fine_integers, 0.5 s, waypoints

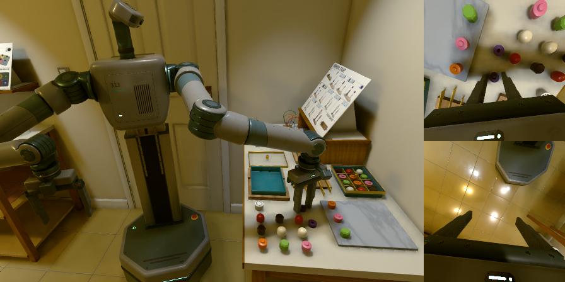R 465 -237 78, 0 0 -100, 0 100 0, 128. L 553 573 14, 1 1 -100, 22 -98 0, 42. Base. Camera 1152 160 635, -88 14 -45, 18 98 -6
46516,-23719,7785,-4,-31400,-59,12800,55309,57297,1412,-31178,-3439,-118,4185,0,0,0

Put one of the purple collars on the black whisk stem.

46527,-23716,7792,-9,-31412,-55,12800,55297,57290,1995,-31174,-3433,-119,5,3,4,-3
